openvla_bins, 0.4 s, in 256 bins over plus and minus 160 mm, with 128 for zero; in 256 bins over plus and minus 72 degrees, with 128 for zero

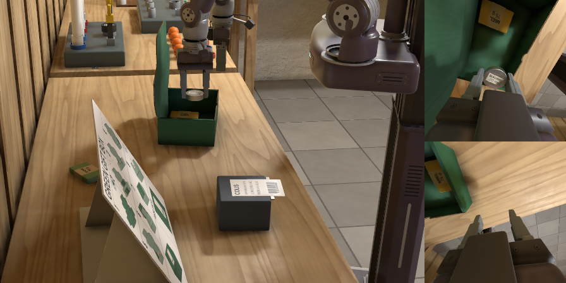R 28 -243 2053, -1 91 42, 5 -42 91, 60. L -49 -135 1823, -2 92 40, 99 -3 10, 50. Base. Camera 1568, 2 -91 -42

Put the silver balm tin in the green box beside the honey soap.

128 128 128 128 128 128 162 133 128 167 128 141 134 125 128 128 128
